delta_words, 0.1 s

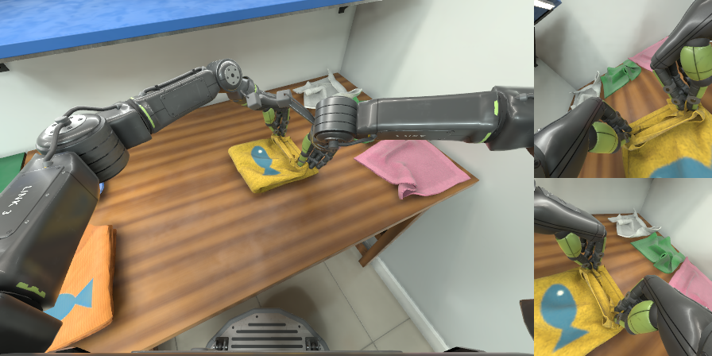R 92 433 402, -30 95 0, 50 16 85, 0, tips 14 37 125, 21 50 126, 1 51 126, -12 47 122, -28 49 110. L 34 432 508, 17 98 -7, -86 11 -49, 0, tips 15 -42 124, 22 -54 127, 4 -54 125, -13 -47 122, -28 -49 110. Base. Head 0 52. Camera 487, 0 78 62, 100 0 0

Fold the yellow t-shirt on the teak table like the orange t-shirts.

R down 4 tipnear 1t507544475i497475487m504488493r500500500l500500500 L right 1 down 4 tipnear 1 tipleft 2 open 1t506459475i497527487m501511494r500500500l500500500 B500500500 E501500
